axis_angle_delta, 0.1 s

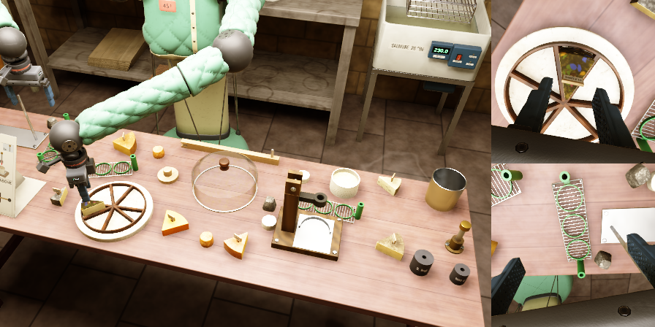R 608 -414 224, 0 0 -100, 0 -100 0, 110. L 877 -186 109, 1 0 -100, -96 -27 -1, 44. Base. Camera 1754 325 1093, -72 -4 -69, -6 100 1

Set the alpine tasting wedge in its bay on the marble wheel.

right rotation: -0.62 -0.70 0.37 0.1
left position: -2.2 0.2 2.8; rotation: 0.11 0.12 -0.99 0.5
base: 0.0 0.0 0.0
